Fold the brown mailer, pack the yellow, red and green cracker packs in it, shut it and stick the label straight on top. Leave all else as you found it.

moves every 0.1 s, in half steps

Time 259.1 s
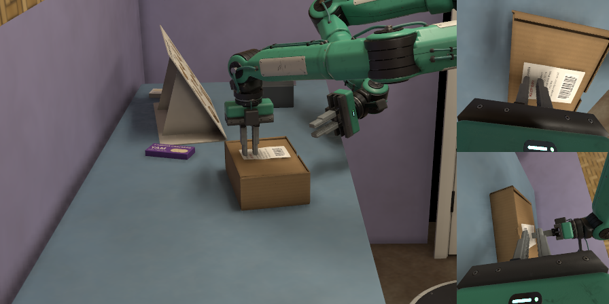C521 R544651665423519439479402495015e569603782 L506665660500600500599500515014e577590603

R504498500
hold
hold
L506492499
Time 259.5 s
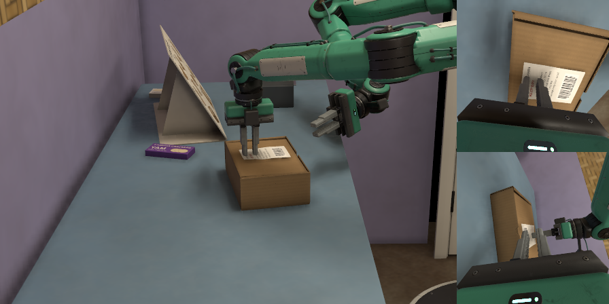C521 R545651665423519439479402495015e569603782 L506665660500600500599500515014e577590603

L512480501
L536480504e504482473
L557488506
L547504505
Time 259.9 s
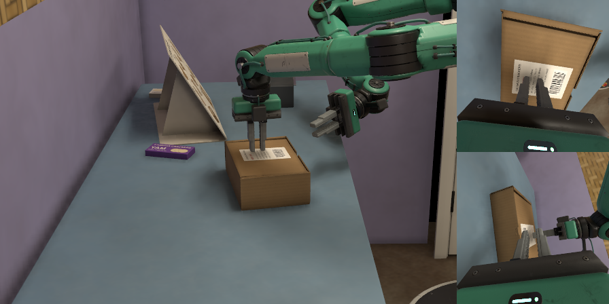C521 R545651665423519439479402495015e569604782 L512662661500600500599500515014e578587598

L522516500
L506522499
L502512499
L504492500
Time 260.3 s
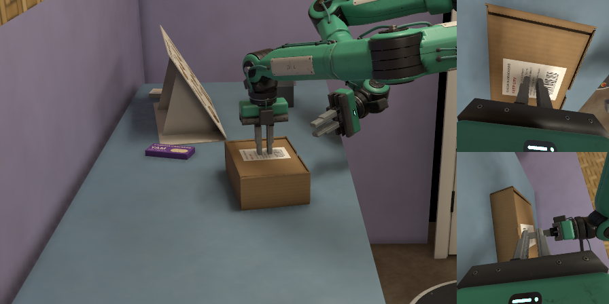C521 R545651665423519439480402495015e569604782 L514665661500600500599500515014e578589597

L510480502
L534478505
L555488505
L547504505e504496482
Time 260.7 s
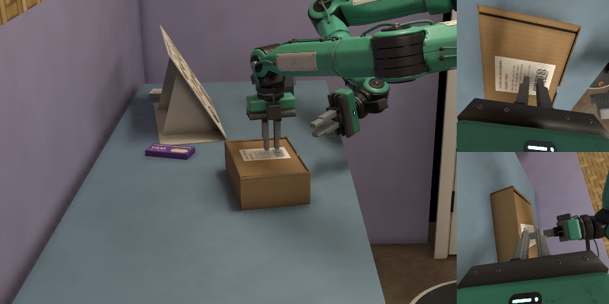C521 R545651665423519439479402496015e569604782 L520662662500600500599500515014e579587592

L523516501
L507520501500500500500
L502518499
hold
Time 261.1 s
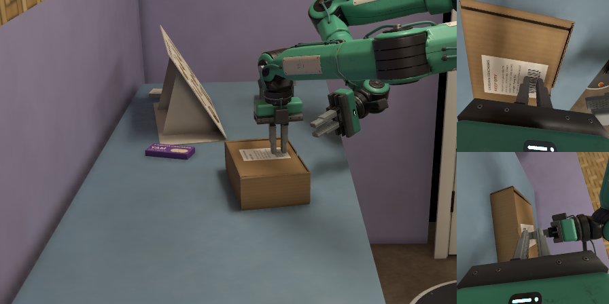C521 R545651665423519439479402495015e569604782 L523665663500600500599500515014e579587592

L502506499
hold
hold
R504484498500500500516 L502482499
R506466499500500500540 L503454494500500500522
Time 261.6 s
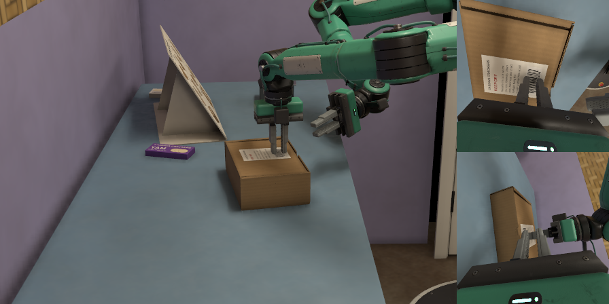C521 R545650665423519439479402496021e569603782 L523664663500600500599500515014e579587592

R512446501500500500540 L508422476
R516438501501500502534 L514406454500500500536e512450453
R512442498e498478501 L516400440e520446442
R508456498e495474503 L518408434500500500520e521450441
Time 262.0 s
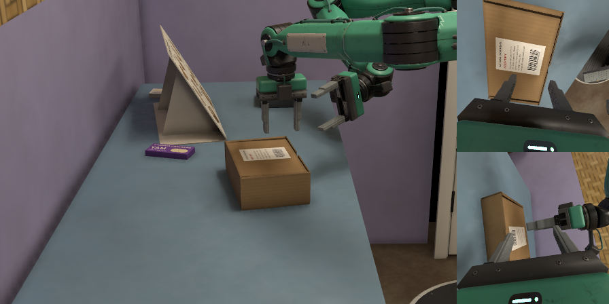C521 R547639665423519439480402495077e569597784 L525646655500600500599500515062e582577582

R504478500e496482500 L515426442e520464451
Re497490499 L509442457e515470468
R503500501 L506470477e508490485
Le503496496
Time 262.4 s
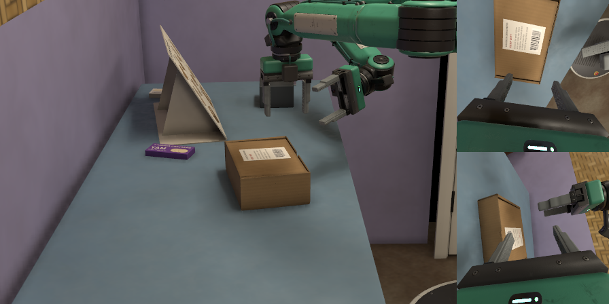C521 R547636666423519439480402495077e568594784 L527634645500600500599500515077e586570574

hold
L503498501
hold
hold
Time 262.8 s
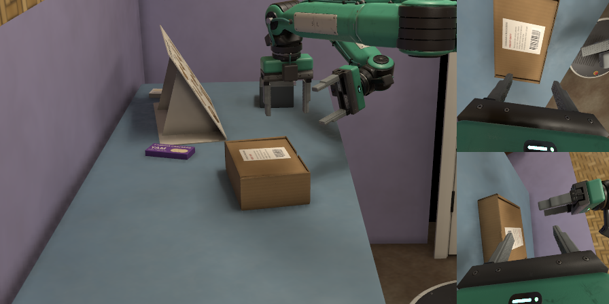C521 R547636666423519439480402495077e568595784 L527634645500600500599500515077e586570574

hold
R504500498
hold
hold
hold
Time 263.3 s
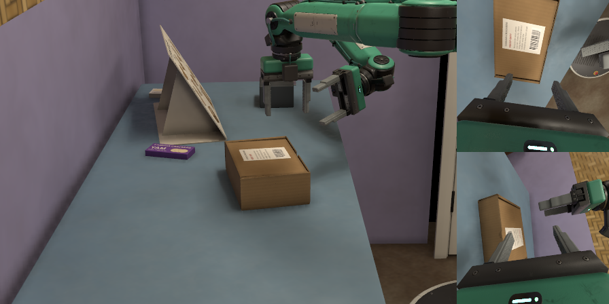C521 R547636665423519439480402495077e568595784 L527634645500600500599500515077e586570574

hold
hold
hold
hold
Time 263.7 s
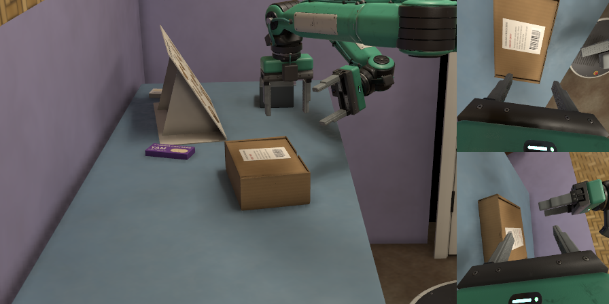C521 R547636665423519439480402495077e568595784 L527635646500600500599500515077e586570574

hold
hold
hold
hold
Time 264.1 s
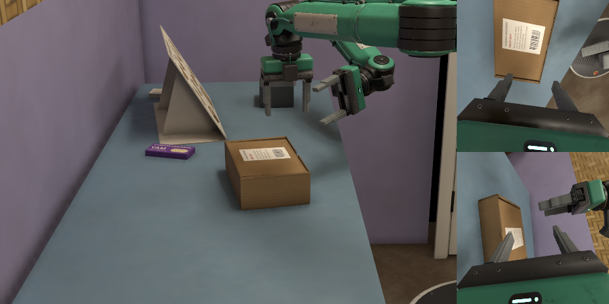C521 R547636665423519439480402495077e568595784 L527635646500600500599500515077e586570574

done
